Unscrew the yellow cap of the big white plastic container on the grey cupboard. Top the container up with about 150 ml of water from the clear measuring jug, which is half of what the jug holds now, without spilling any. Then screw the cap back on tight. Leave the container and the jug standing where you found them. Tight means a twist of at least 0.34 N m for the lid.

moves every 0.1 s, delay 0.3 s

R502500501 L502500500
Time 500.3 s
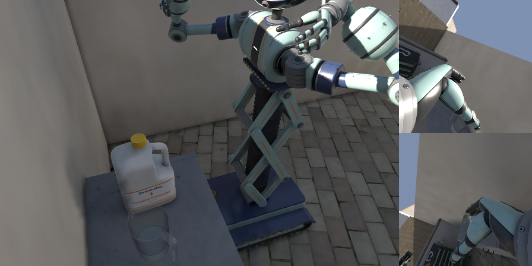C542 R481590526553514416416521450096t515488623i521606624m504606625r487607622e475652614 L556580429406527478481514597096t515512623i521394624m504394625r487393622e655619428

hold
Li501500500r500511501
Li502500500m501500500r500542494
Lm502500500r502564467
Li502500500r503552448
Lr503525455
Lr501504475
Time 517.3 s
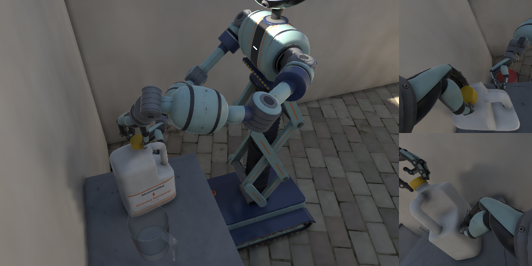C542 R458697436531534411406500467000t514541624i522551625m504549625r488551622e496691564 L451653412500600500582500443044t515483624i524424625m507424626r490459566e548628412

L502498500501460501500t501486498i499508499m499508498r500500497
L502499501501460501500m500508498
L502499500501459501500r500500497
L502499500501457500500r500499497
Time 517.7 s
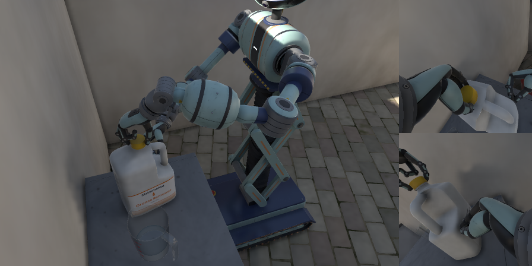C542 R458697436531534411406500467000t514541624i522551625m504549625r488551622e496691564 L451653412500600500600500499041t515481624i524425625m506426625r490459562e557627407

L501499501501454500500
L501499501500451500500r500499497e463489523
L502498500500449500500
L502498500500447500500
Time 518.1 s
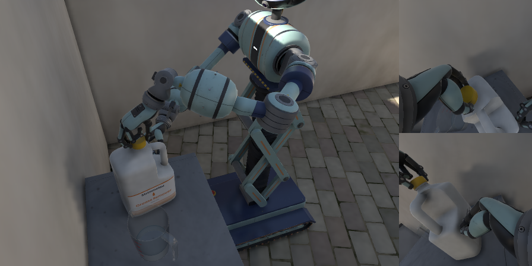C542 R458697436531534411406500467000t514541624i521551625m504549625r488551622e496691564 L451653412500600500580500560041t514482624i524426625m506426625r490459559e554624410

L502498500500447500500m500506498r500499499
L503498501500450500500
L504499501500459500500e456499545
L504501502500468500500t503484497e463499543
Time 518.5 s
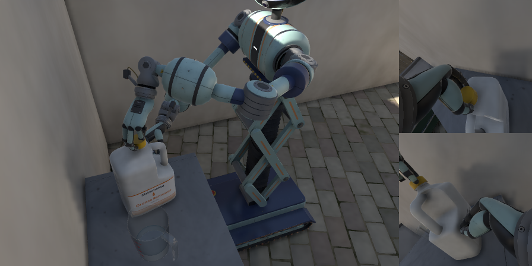C542 R458697436531534411406500467000t514541624i521551625m504549625r488551622e496691564 L450653411500600500514500599041t513483624i524427625m506427625r490458556e539620420

L505500501500472500500
L506499501501476500500e468499546
L505496502501487500500e476497538
L505493502e483498527
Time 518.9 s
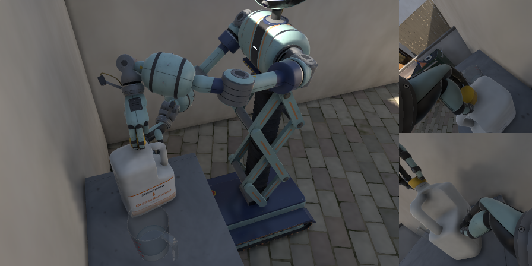C542 R458697436531534411406500467000t514541624i521551625m504549625r488551622e496691564 L451652411500600500461500592041t514482624i524426625m506426625r490457556e527618433

L506497502500500500500
hold
hold
L506501502
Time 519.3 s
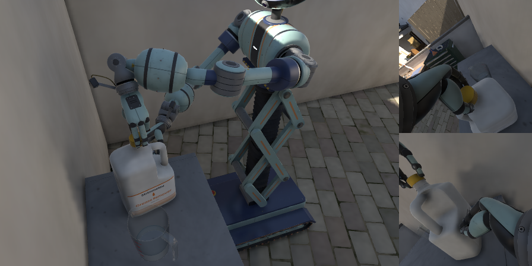C542 R458697435531534411406500467000t514541624i522551625m504549625r488551622e496691564 L450650411500600500451500587041t515482624i524426625m506426625r490457556e524615439

hold
R503499502 L507496501500501500500
R502497509 L512483498500504500500
R501496515 L517476494500507501500e503489499
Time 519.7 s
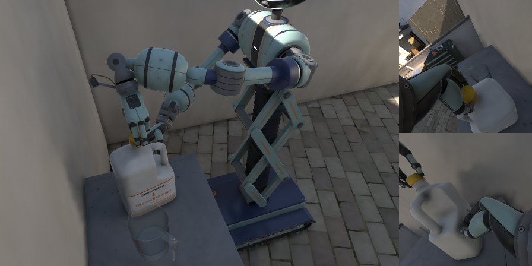C542 R458697435531534411406500467000t514541624i522551625m504549625r488551622e496691564 L450650411500600500451500587041t515482624i524426625m506426625r490457556e524615439

R501496515 L522487490500509501500e513492487
R502496512 L525500488500512500500e518498479
R501497511 L526506487501513499500
R500497511 L526507486501513500500
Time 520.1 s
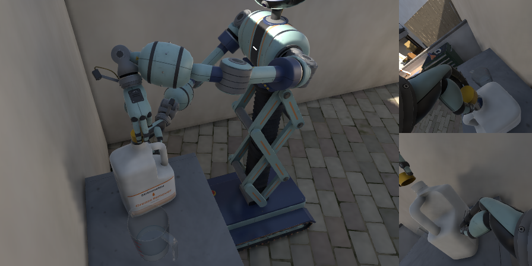C542 R457696440531534411406500467000t514541624i522551625m504549625r488551622e495692569 L455643408499600499459500591041t515482624i524426625m506426625r490457556e531610432

R500497515 L532512482500517500500
R499495518 L540516478500521500500
R500494518 L546522475501524500500t500485497m500506499
R501494516 L548529473501525500500
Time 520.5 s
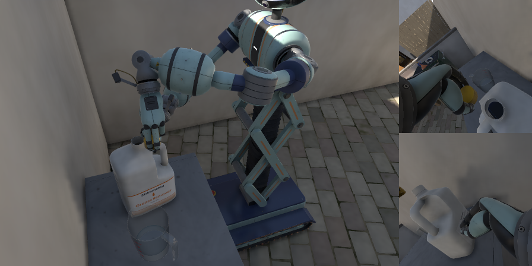C542 R456695446531534411406500467000t514541624i522551625m504549625r488551622e494692574 L467647401499600499481501598041t515482624i524426625m506426625r490457556e548611416

R500496514 L547535474500524500500e554524478
R500497513501500500500i499497499 L543539476500523500500
R501498509t501504499 L538543479500520499500
L533549482500517499500
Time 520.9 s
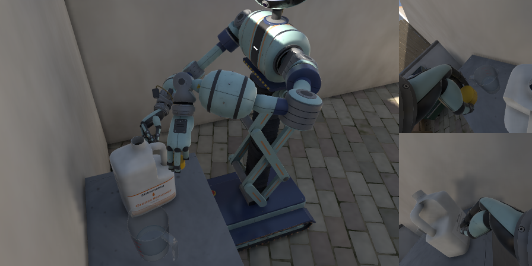C542 R455693453531534411406500467000t514541624i522551625m504549625r488551622e492692581 L486659389499600499517501598041t514481624i524426625m506426626r490457556e577621402

L526554485501514500500
Rt501503499i500497499 L520557489501510500500
L514556493500506500500
R502499501 L509553496500504501500
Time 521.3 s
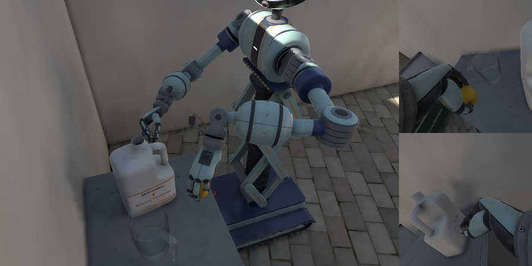C542 R454692455531535411405500467000t514541624i521551625m504549625r488551622e491692583 L500681381500600500543500590041t514481624i524426625m506426626r490457556e598633399

L506547498500502501500e484505498
L503540500e479503497
L502532501e477503498
L502527500
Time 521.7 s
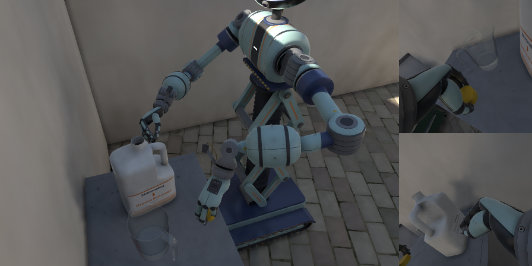C542 R454692455531535411405500467000t514541624i521551625m504549625r488551622e491692583 L504704378500600500549500587041t514481624i524426625m506426626r490457556e602638399

R503498500 L501516500
L502506501
hold
hold
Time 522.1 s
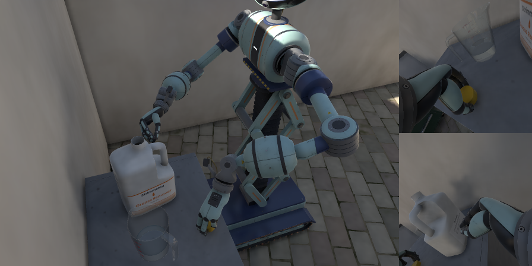C542 R454692455531535411405500467000t514541624i521551625m504549625r488551622e491692583 L504716378499600500549500587041t514481624i524426625m506426626r490457556e599639399

hold
hold
hold
L501502500
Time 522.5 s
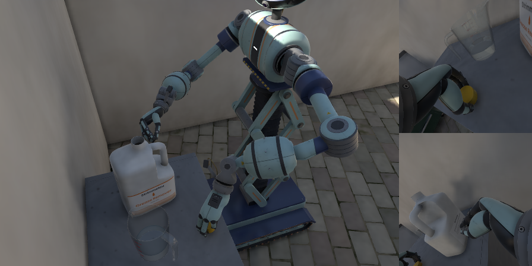C542 R454692455531535411405500467000t514541624i521551625m504549625r488551622e491692583 L504716378499600500549500587041t514481624i524426625m506426626r490457556e599639399

L501504500
L502505501t502486498
L502505501
L502505501
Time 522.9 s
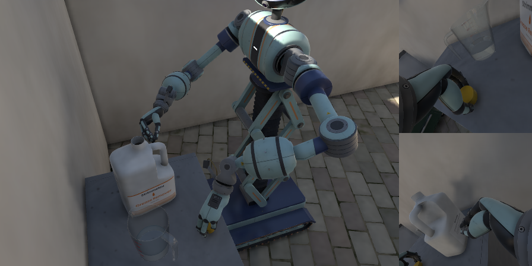C542 R454692455531535411405500467000t514541624i521551625m504549625r488551622e491692583 L503717378499600500549500587041t514481624i524426625m506426626r490457556e599639399

L501504500
L501504500
R502499501 L502499501
L502498501
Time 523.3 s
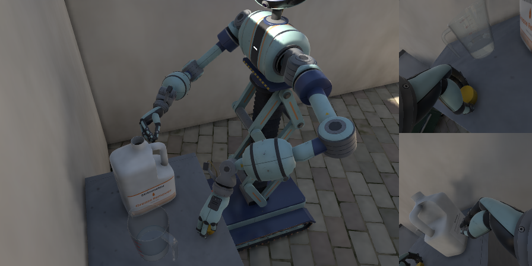C542 R454692455531535411405500467000t514541624i521551625m504549625r488551622e491692583 L503719378499600500549500587041t515482624i524426625m506426625r490457556e598640399

hold
hold
hold
hold
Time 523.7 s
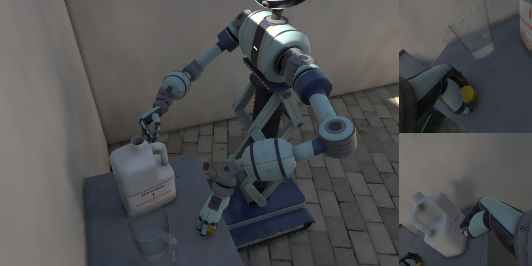C542 R454692455531535411405500467000t514541624i521551625m504549625r488551622e491692583 L504719378499600500549500587041t515482624i524426625m506426626r490457556e598640399

Lt501487498i499505500
Lt501496501i499496502m500501500r500502504
Lt500511502i500483502m500488501r500506525
Lt500523501i500476500m499482501r499483557
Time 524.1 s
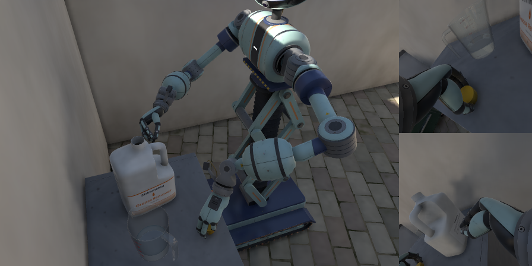C542 R454692455531535411405500467000t514541624i521551625m504549625r488551622e491692583 L504719378499600500549500587041t515481624i524425626m506426626r490457556e598640399

Lt500529498i498477498m498474500r498447561
Lt500521496r498432539
Li498492497m499486498
Lt500504499i499496499r500478499
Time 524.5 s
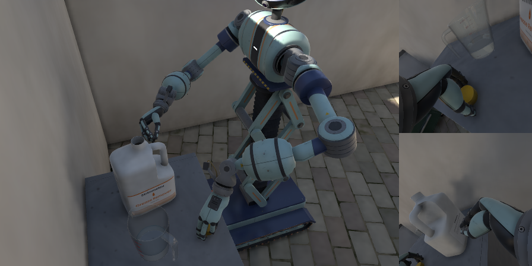C542 R454692455531535411405500467000t514541624i521551625m504549625r488551622e491692583 L504719378499600500549500587082t515502626i523402627m505408627r489447611e598640399

Lr500492499
hold
Lt500499500i500504501m500501500r500499499
L501487501t500496501i500508501m500505500r500504499
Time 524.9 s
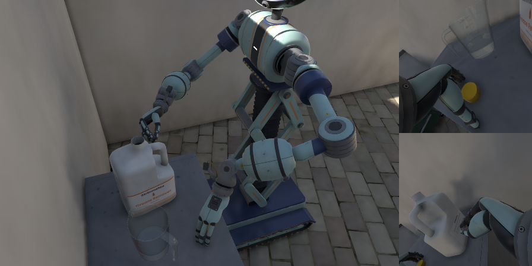C542 R454692455531535411405500467000t514541624i521551625m504549625r488551622e491692583 L504719378499600500549500587096t515512623i521394624m504394625r488395622e598640399

L501470502499500500500t500493501i500511501m500508500r500507500
L501462500498496506500t500491501i500511500m500510500r500510500
L501464496498489516500t500489500i500510500m500511500r500510500
L501474493497485523500t500489500i500510500m500511500r500511500
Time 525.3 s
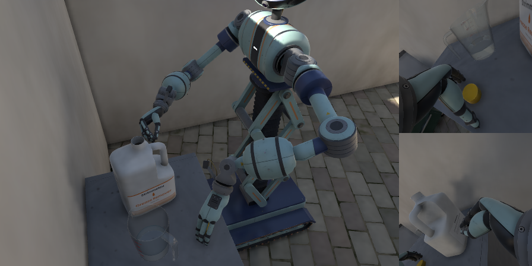C542 R454692455531535411405500467000t514541624i521551625m504549625r488551622e491692583 L503713378499600500549501587093t515509624i521403625m504399625r488397621e600639399

L501487492497483526500t500489500i500511500m500511500r500511500
L500494491497482527500t500489500i500511500m500511500r500511500
L499496492496481528500t500489500i500511500m500511500r500511500
L499496493496481528500t500488500i500511500m500511500r500511500
